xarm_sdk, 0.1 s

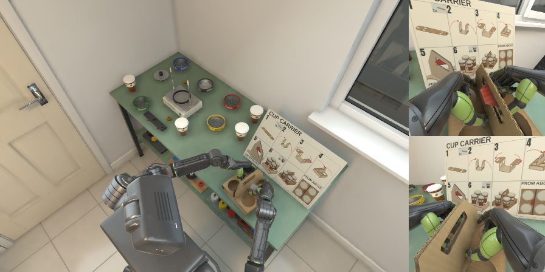R 542 -11 61, 8 66 -74, 99 -12 0, 47, tips 14 4 124, 14 89 125, 6 43 74, -10 40 66, -21 39 59. L 550 24 60, -8 -66 -75, -99 12 0, 49, tips 13 -2 124, 15 -89 125, 6 -43 74, -10 -40 66, -21 -39 60. Base. Camera -12 -273 1266, 40 43 -81, 71 -70 -3
right.set_servo_cartesian([542.1, -11.2, 61.1, -179.9, -42.0, 83.1])
right.set_gripper_position(415)
right.move_thumb(14.3, 4.3, 124.1)
right.move_index(14.2, 88.8, 125.0)
right.move_middle(6.0, 43.5, 74.1)
right.move_ring(-9.7, 40.4, 65.7)
right.move_little(-21.4, 39.0, 59.2)
left.set_servo_cartesian([550.2, 24.5, 60.4, 179.7, -41.8, -96.5])
left.set_gripper_position(436)
left.move_thumb(13.4, -2.1, 123.9)
left.move_index(14.6, -89.3, 125.2)
left.move_middle(6.3, -43.4, 74.5)
left.move_ring(-9.8, -40.4, 66.0)
left.move_little(-21.0, -38.7, 59.8)
base.move(0.0, 0.0, 0.0)

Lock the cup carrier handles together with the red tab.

right.set_servo_cartesian([542.2, -6.9, 61.0, -180.0, -42.1, 83.3])
right.set_gripper_position(416)
right.move_thumb(15.0, 4.8, 124.2)
right.move_index(15.1, 88.2, 125.1)
right.move_middle(6.0, 43.6, 73.8)
right.move_ring(-9.8, 39.9, 65.6)
right.move_little(-21.1, 39.0, 58.4)
left.set_servo_cartesian([549.8, 19.4, 59.3, 180.0, -41.9, -96.8])
left.set_gripper_position(414)
left.move_thumb(14.4, -5.1, 123.9)
left.move_index(15.3, -89.0, 125.4)
left.move_middle(6.3, -43.5, 74.2)
left.move_ring(-9.8, -40.5, 66.0)
left.move_little(-20.7, -38.6, 59.8)
base.move(-0.1, 0.1, 0.0)
